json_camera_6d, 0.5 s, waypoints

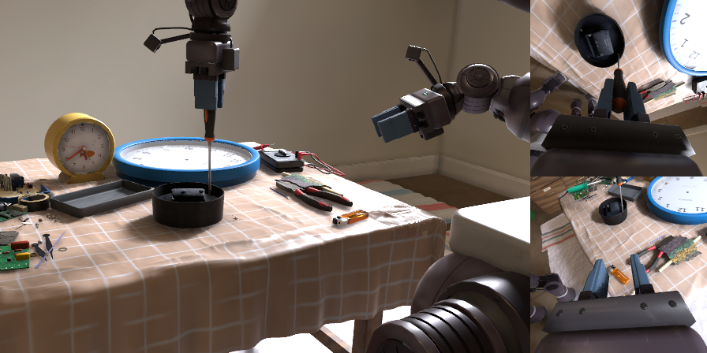R 209 -86 1079, -92 39 5, -7 -27 96, 36. L -97 -131 1068, -5 96 26, 27 -24 93, 19. Camera 812, 4 -96 -27
{"right": {"position": [0.209, -0.086, 1.079], "rotation": [-0.382, -0.882, -0.276, -0.065, -0.272, 0.960], "gripper": 0.036}, "left": {"position": [-0.097, -0.131, 1.068], "rotation": [-0.961, -0.115, 0.251, 0.272, -0.241, 0.932], "gripper": 0.019}}

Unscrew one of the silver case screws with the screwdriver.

{"right": {"position": [0.209, -0.086, 1.079], "rotation": [-0.383, -0.882, -0.275, -0.066, -0.271, 0.960], "gripper": 0.036}, "left": {"position": [-0.096, -0.123, 1.065], "rotation": [-0.668, 0.169, -0.725, -0.743, -0.197, 0.639], "gripper": 0.000}}
